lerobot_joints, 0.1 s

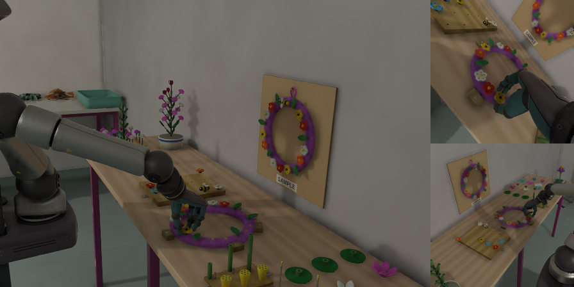R joints 110 45 73 102 -13 45 -59, 380 -317 40, 0 0 -100, 96 29 0, 29, tips 15 24 125, 24 67 126, 6 68 125, -10 42 59, -22 40 53. Torso joints 466. Base. Camera -92 -1206 557, 51 82 -26, 85 -52 3
{"j1.pos": 110.3, "j2.pos": 45.3, "j3.pos": 73.3, "j4.pos": 101.9, "j5.pos": -12.9, "j6.pos": 44.9, "j7.pos": -59.3, "grip.pos": 30, "thumb_x.pos": 14.9, "thumb_y.pos": 24.0, "thumb_z.pos": 124.9, "index_x.pos": 24.3, "index_y.pos": 66.7, "index_z.pos": 125.9, "middle_x.pos": 6.5, "middle_y.pos": 68.4, "middle_z.pos": 125.4, "ring_x.pos": -9.6, "ring_y.pos": 41.7, "ring_z.pos": 58.6, "little_x.pos": -21.8, "little_y.pos": 40.4, "little_z.pos": 53.4, "t1.pos": 466.3, "forward.pos": 0.0, "left.pos": 0.0, "turn_left.pos": 0.0}

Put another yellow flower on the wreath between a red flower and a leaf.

{"j1.pos": 110.5, "j2.pos": 45.2, "j3.pos": 73.5, "j4.pos": 101.8, "j5.pos": -12.8, "j6.pos": 45.2, "j7.pos": -59.4, "grip.pos": 40, "thumb_x.pos": 14.8, "thumb_y.pos": 19.9, "thumb_z.pos": 125.0, "index_x.pos": 24.3, "index_y.pos": 73.7, "index_z.pos": 125.9, "middle_x.pos": 6.5, "middle_y.pos": 73.7, "middle_z.pos": 125.5, "ring_x.pos": -9.6, "ring_y.pos": 40.7, "ring_z.pos": 61.6, "little_x.pos": -21.8, "little_y.pos": 39.4, "little_z.pos": 55.4, "t1.pos": 466.3, "forward.pos": -0.2, "left.pos": 0.1, "turn_left.pos": 0.0}
